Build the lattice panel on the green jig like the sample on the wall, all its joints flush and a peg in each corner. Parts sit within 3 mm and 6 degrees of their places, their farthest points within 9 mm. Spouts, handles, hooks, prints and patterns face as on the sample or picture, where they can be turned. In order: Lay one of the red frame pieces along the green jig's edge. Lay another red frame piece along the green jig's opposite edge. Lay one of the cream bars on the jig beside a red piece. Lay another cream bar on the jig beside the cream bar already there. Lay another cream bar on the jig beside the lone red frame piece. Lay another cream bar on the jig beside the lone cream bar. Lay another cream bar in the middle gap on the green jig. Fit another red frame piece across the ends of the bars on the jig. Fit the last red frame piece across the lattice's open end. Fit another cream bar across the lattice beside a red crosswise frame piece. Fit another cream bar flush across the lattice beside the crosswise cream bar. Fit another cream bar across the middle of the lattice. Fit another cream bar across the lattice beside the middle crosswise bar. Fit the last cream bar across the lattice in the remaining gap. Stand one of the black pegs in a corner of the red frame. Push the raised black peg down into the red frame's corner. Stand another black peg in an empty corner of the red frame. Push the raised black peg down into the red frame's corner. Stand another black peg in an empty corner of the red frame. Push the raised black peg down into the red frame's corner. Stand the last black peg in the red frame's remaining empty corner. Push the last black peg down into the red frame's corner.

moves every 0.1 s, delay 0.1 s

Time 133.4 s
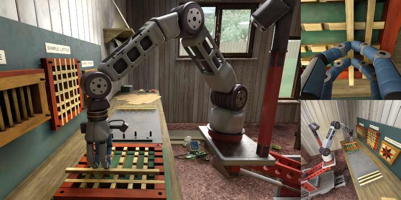C513 R461581372501600500498500400000t518495647i518507647m482506647r482494647e530467412

R500508500m500495498
R500508500i500495497
R500508500r500504498
R500511500t500514492i500480489m500481489r500520489
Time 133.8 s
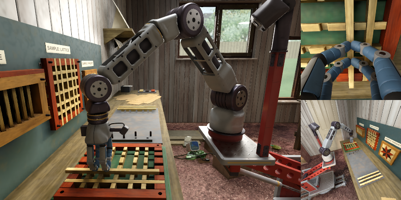C513 R461583372501600500498500400000t518495647i518507647m482506647r482494647e530468412

R500514500t500525485i500466477m500467477r500533477
R500517500t500529480i500460469m500461469r500540469
R500519500t500528481i500460470m500461470r500539470
R501522500t500528482i500460471m500461471r500539471
